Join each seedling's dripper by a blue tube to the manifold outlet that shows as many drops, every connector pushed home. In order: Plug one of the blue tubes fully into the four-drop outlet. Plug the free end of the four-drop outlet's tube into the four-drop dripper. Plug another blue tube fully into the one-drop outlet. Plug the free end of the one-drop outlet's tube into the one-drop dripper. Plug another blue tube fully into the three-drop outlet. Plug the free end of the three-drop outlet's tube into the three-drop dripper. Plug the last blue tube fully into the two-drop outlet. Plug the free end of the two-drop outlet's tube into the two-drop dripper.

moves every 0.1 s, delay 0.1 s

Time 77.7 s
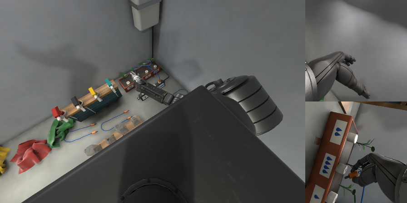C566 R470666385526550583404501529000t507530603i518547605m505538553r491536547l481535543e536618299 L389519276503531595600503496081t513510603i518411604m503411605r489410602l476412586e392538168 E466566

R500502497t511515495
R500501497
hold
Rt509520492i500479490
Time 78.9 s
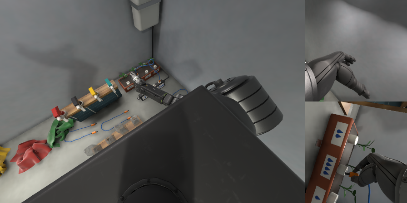C566 R469666384526549583404501529001t510528604i514547605m505538553r491536547l481535543e536619299 L389519276503531595600503496081t513510603i518411604m503411605r489410602l476412586e391538168 E466566

R501498500
R501497500
R501496500
hold
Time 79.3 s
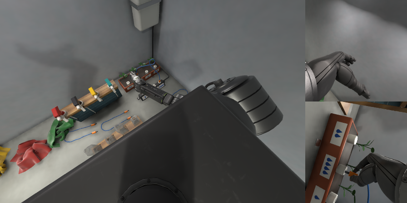C566 R469666384526549583404501529002t514528604i514547605m505538553r491536547l481535543e536619299 L389519276503531595600503496081t513510603i518411604m503411605r489410602l476412586e391538168 E466566

R501498500t507536479i508470480
Rt499532483i506472483
Rt489518493i505479489m500501499l500501499
R501499499t483504500i502486494
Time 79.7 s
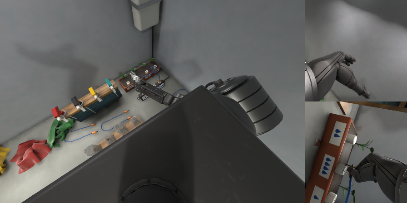C566 R469665384526550583404501529000t533550593i516532599m505538553r491536547l481535543e537619299 L389519276503531595600503496081t513510603i518411604m503411605r489410602l476412586e392538168 E466566

Rt483494506i500499501
Rt489497503i500499501l501500500
Rt485483509i497515508m500498510r500497509l501497508
Rt486483509i498510506m500498511l501497508
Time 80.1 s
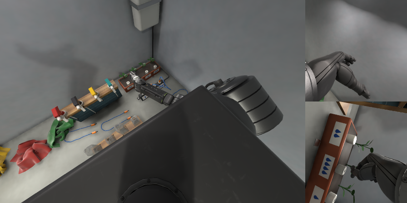C566 R469665384526550583404501529000t526549597i516534601m506538554r491535548l482535544e537619299 L389519276503531595600503496081t513510603i518411604m503411605r489410602l476412586e392538168 E466566

hold
Rt489491504
Rt489493503
Rt490494503i499503501
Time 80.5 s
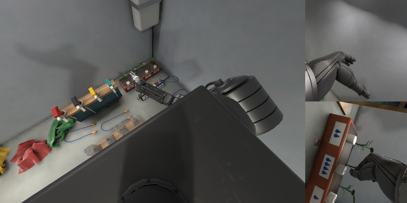C566 R469665384526550583404501529000t523542602i515539604m505536563r491533555l482533550e537619299 L389519276503531595600503496081t513510603i518411604m503411605r489410602l476412586e392538168 E466566

Rt491493502i499500500m500500499
Rt491494501i499498500m500500498r500501498l500500498
Ri499499500m500500497r500500498l501500498
Rt492496501m500500497r500500497
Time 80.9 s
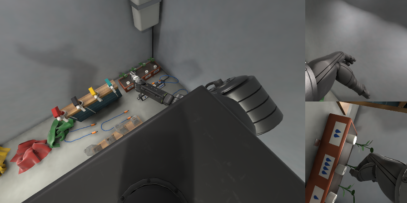C566 R469665384526550583404501529000t523542601i515538604m505537561r491534554l482533549e537619299 L389519276503531595600503496081t513510603i518411604m503411605r489410602l476412586e392538168 E466566

Rt493495501i498501500r500500498l501500499
R503499500499501501500t494492502i497504501
R506499500497503503500t494484503i496513503m500500502r500500501l500500501
R510499500495507506500t493478503i495521504m500500503r500500502e504500501
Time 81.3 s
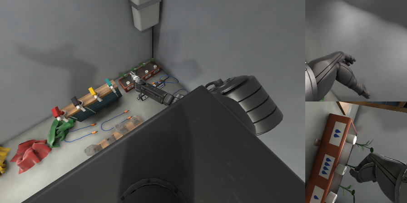C566 R470665384526551582405500530000t523538601i514541605m505537559r492534553l482533548e537619299 L389519276503531595600503496081t513510603i518411604m503411605r489410602l476412586e392538168 E466566

R514498501493511509500t493480502i495520502m500500503e507499503
R516498501492514511500t496489500i498510500r500500502l500500501e506500502
R517498502491516513500t497496500l500500501
R517498501492518514500l500500501e501501497
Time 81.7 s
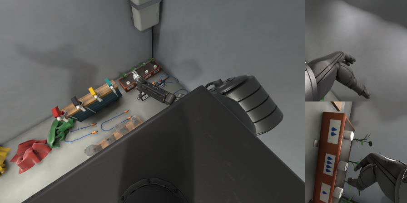C566 R474665384531561573410493544016t515519603i512559607m506537562r492534555l482533549e539619299 L389519276503531595600503496081t513510603i518411604m503411605r489410602l476412586e392538168 E466566

R517499501493518514500i499501500e501500499
R516499501494519513500t499501501e499500499
R515500501494519512500e498500500
R515500502494520512500t499501501e497500502
